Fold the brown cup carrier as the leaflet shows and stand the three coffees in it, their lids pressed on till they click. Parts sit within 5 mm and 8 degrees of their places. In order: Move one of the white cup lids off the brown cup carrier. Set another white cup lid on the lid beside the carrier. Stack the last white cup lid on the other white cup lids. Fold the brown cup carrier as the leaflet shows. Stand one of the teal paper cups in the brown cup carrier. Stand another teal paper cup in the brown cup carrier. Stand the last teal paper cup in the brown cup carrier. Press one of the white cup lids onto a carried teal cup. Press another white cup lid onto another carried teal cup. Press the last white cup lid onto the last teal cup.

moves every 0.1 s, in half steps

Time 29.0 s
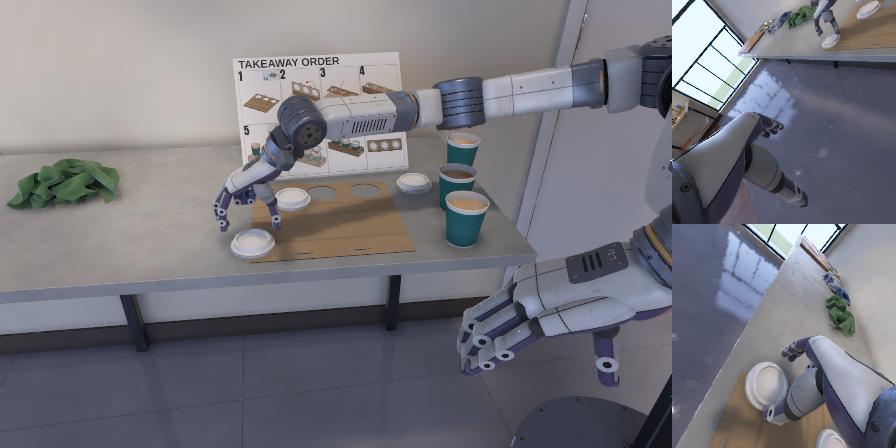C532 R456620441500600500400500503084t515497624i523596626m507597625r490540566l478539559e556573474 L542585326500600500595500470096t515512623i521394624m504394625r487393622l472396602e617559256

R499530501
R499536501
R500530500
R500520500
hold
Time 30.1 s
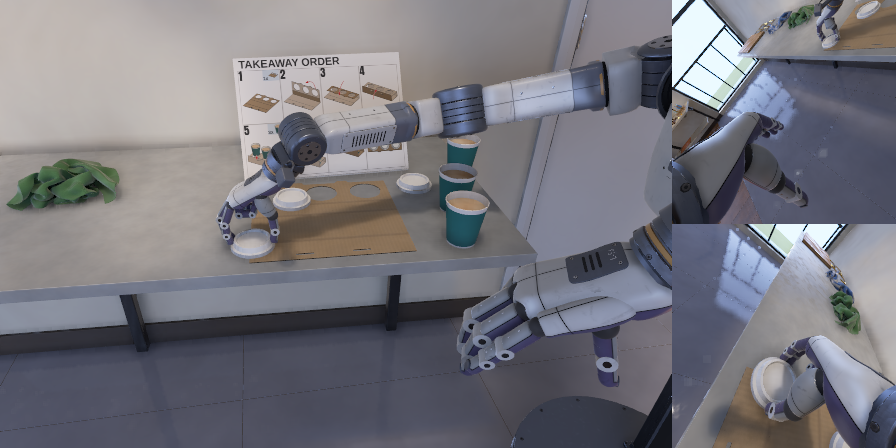C532 R456627441500600500400500503068t515504624i523586626m507588626r490540566l478539559e557576473 L542585326500600500595500470096t515512623i521394624m504394625r487393622l472396602e617559256

Rt501507500i500501500m500497499r500500498l501500499
Rt501514500i500497500m500495499r500500497l501500497
Rt501514500i500494500m499493499
Rt500515500i500492500m499490499r500500497l501500497
Rm500489499r500500497
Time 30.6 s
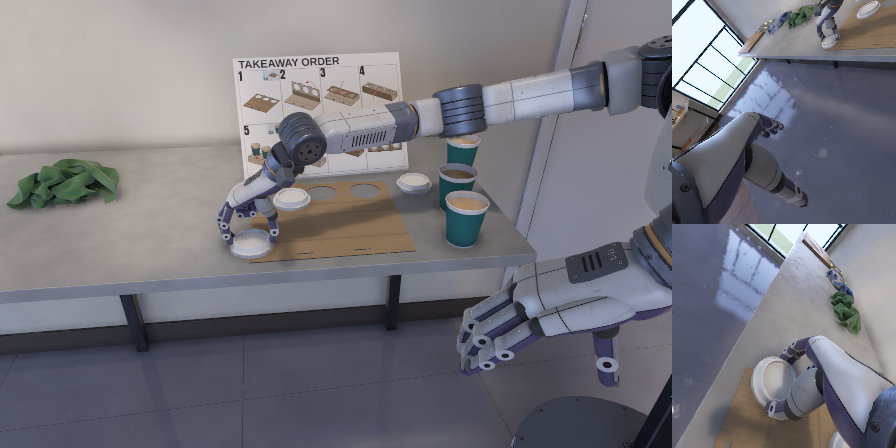C532 R456627441500600500400500503067t515506625i524587626m506589625r490540562l479540556e557576473 L542585326500600500595500470096t515512623i521394624m504394625r487393622l472396602e617559256

Rl500500498
Ri499494500r500500497l500500498
R500488500
R501466501r500501497l500501498
R513456509
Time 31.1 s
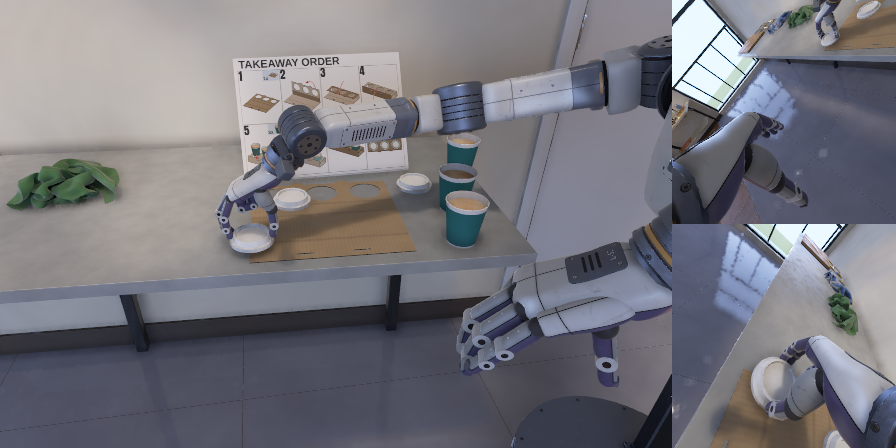C532 R456622441500600500400500503067t515506625i523587626m507589625r490540558l478540553e556575473 L542585326500600500595500470096t515512623i521394624m504394625r487393622l472396602e617559256

R535464524
R553478540500498500500r500501499l500501499e533500583
R562492548500496500500
R566500549499494499500
R566502546r500501499l500501499
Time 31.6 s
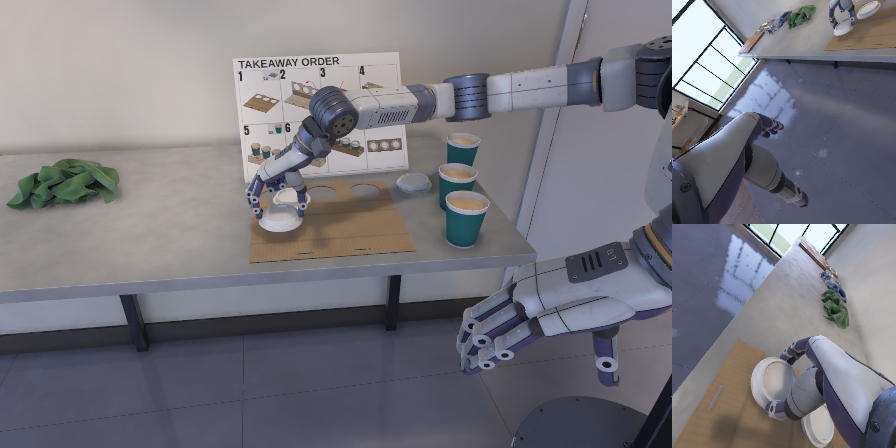C532 R469618451499600500400499501067t515506625i523587626m507589625r490541557l478541552e565575493 L542585326500600500595500470096t515512623i521394624m504394625r487393622l472396602e617559256

R565502547499496499500
R565502547
R566502549501496499500
R566502549501494499500
R564500549
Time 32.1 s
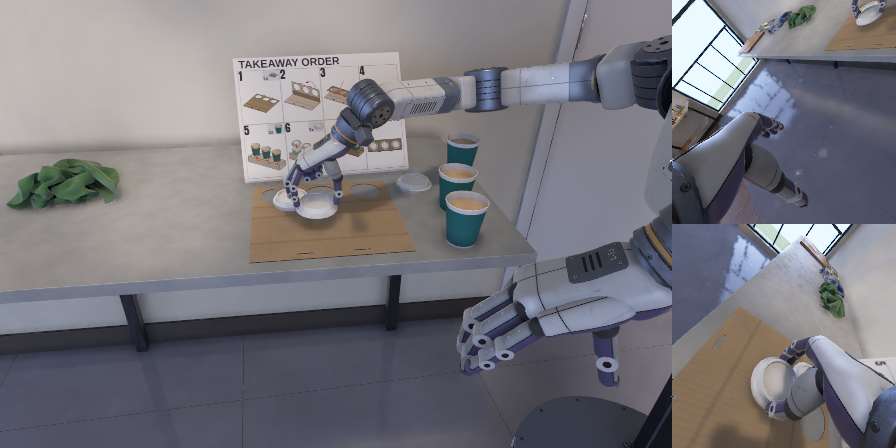C532 R488619465499600501400499497067t515506625i523587626m507589625r490542556l478542551e580576511 L542585326500600500595500470096t515512623i521394624m504394625r487393622l472396602e617559256

R565500547499496499500e563482556
R565500547499496499500
R565500547499496499500
R566502549499496499500
R566502549500496500500
